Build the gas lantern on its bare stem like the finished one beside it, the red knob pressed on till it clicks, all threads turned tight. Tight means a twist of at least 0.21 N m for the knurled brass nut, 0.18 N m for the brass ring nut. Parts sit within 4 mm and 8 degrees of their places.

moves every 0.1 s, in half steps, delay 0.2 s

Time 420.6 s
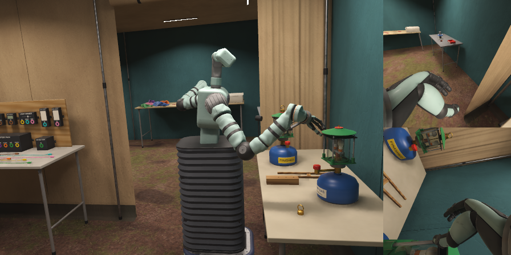C510 R648578604564577492549468581043t512512605i518567606m503567605e556595598 L550560857560574470476481405030t513482604i518439605m503440605e475555796

R461502496e470512499
R460512489500502503500e464510494
R457526474502504513500e459502483
R455542456504504524500e457492474
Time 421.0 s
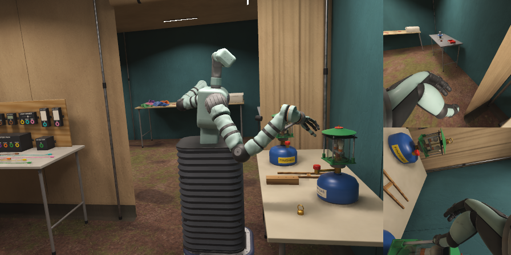C510 R640579603563577491550468580043t512512605i518567606m503567605e549598597 L550560857560574470476481405030t513482604i518439605m503440605e475555796

R458556444506506533500e461482469
R461566437507510539500e467478467
R463568433509516540500e472478471
R464568435507520539500e476480476
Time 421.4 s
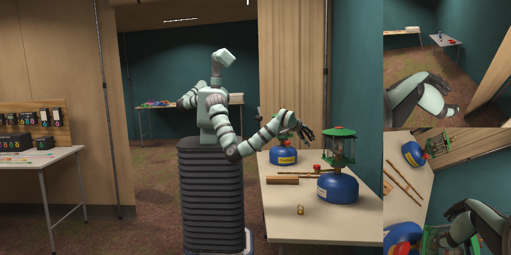C510 R630592592543590492561478576043t512512605i518567606m503567605e540595591 L550560857560574470476481405030t513482604i518439605m503440605e475555796

R464568435508522536500e479486483
R463570433510524532500
R463568433510528525500
R463568433508532521500
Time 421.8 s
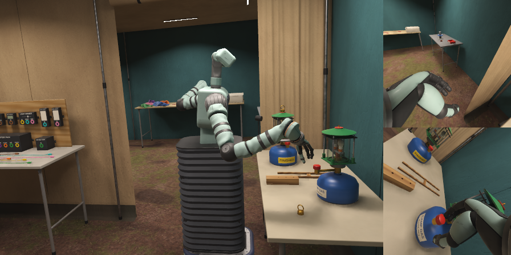C510 R621608577516599494576491564043t512512605i518567606m503567605e535592587 L550560857560574470476481405030t513482604i518439605m503440605e475555796

R463570433507534517500
R463570436506534513500
R462570439503534508500e487518516
R464568442501532504500e489520520
